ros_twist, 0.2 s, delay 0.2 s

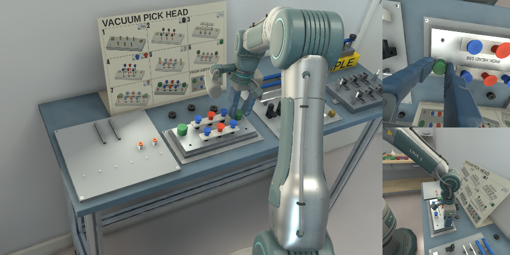R 547 -261 37, 0 0 -100, 23 97 0, 28. Camera -151 403 824, 60 -44 -67, -51 -86 11

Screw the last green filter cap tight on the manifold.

twist: {linear: {x: 0.018, y: -0.023, z: -0.001}, angular: {x: 0.02, y: 0.03, z: -2.01}}
gripper: {position: 0.018}
